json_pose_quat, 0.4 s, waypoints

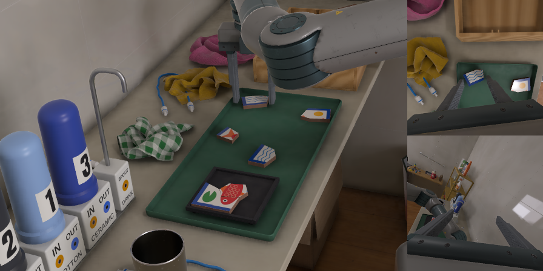R 544 -103 485, 67 72 -21, 73 -56 40, 128. L 604 -58 27, 0 0 -100, -100 6 0, 67. Base. Camera 430 1235 739, 19 -83 -52, -98 -17 -9
{"right": {"position": [0.544, -0.103, 0.485], "rotation": [0.125, -0.630, -0.453, -0.618], "gripper": 0.128}, "left": {"position": [0.604, -0.058, 0.027], "rotation": [0.001, -0.684, 0.730, 0.001], "gripper": 0.067}, "base": [0.000, 0.000, 0.000]}

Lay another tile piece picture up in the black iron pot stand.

{"right": {"rotation": [0.124, -0.630, -0.453, -0.618]}, "left": {"position": [0.605, -0.058, 0.020], "rotation": [0.002, -0.684, 0.729, 0.001]}}
